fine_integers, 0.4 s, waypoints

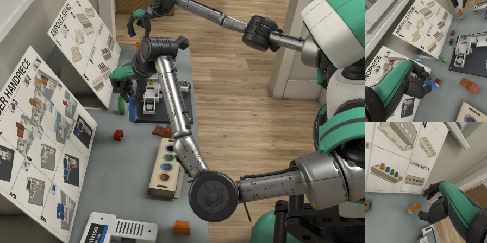R 819 -429 97, 14 -4 -99, 95 -28 15, 40, tips 15 19 125, 24 74 125, 6 75 126, -10 41 66, -21 39 60. L 650 53 164, 1 0 -100, -90 44 -1, 9, tips 15 -33 124, 23 -57 126, 6 -58 125, -10 -41 57, -21 -41 52. Base. Camera 346 774 723, 17 -76 -63, -96 -27 6
81931,-42905,9701,24170,18115,1320,4020,1519,1931,12450,2396,7437,12513,640,7465,12554,-968,4053,6608,-2141,3908,5972,64956,5269,16435,-16649,26546,-132,934,1501,-3287,12396,2341,-5675,12552,594,-5769,12473,-956,-4067,5701,-2149,-4092,5171,0,0,0

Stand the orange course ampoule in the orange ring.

81930,-42914,9710,24165,18106,1320,4023,1532,1906,12452,2347,7438,12488,638,7458,12557,-975,4097,6613,-2125,3915,5973,56429,11262,16229,-17522,26028,-19,0,1616,-4691,11996,2196,-4963,12299,578,-5255,12254,-1037,-4236,5596,-2113,-4090,5173,14,-5,-2
